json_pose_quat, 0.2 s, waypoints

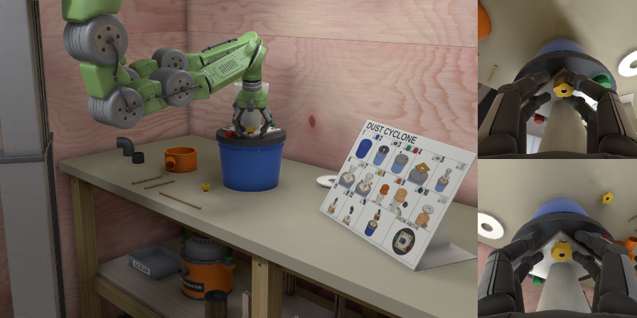R 542 143 199, 9 27 -96, -96 28 -1, 48, tips 19 -30 147, 18 34 146, -18 31 146, -18 -31 146. L 566 296 208, -9 -25 -96, 95 -32 0, 20, tips 21 17 146, 18 -19 147, -18 -18 146, -18 17 146. Base. Camera 108 -1577 594, 21 94 -27, 98 -22 0
{"right": {"position": [0.542, 0.143, 0.199], "rotation": [0.117, -0.593, 0.792, 0.083], "gripper": 0.048, "thumb": [0.019, -0.030, 0.147], "index": [0.018, 0.034, 0.146], "middle": [-0.018, 0.031, 0.146], "ring": [-0.018, -0.031, 0.146]}, "left": {"position": [0.566, 0.296, 0.208], "rotation": [0.078, 0.805, 0.578, -0.109], "gripper": 0.020, "thumb": [0.021, 0.017, 0.146], "index": [0.018, -0.019, 0.147], "middle": [-0.018, -0.018, 0.146], "ring": [-0.018, 0.017, 0.146]}, "base": [0.000, 0.000, 0.000]}

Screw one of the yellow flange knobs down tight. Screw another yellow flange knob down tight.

{"right": {"position": [0.540, 0.141, 0.182], "rotation": [0.112, -0.595, 0.792, 0.082], "gripper": 0.043, "index": [0.018, 0.029, 0.146], "middle": [-0.018, 0.030, 0.147], "ring": [-0.018, -0.029, 0.146]}, "left": {"position": [0.571, 0.293, 0.208], "rotation": [0.083, 0.799, 0.585, -0.113], "gripper": 0.045, "thumb": [0.018, 0.033, 0.147], "index": [0.018, -0.029, 0.147], "middle": [-0.018, -0.030, 0.146], "ring": [-0.018, 0.033, 0.146]}}
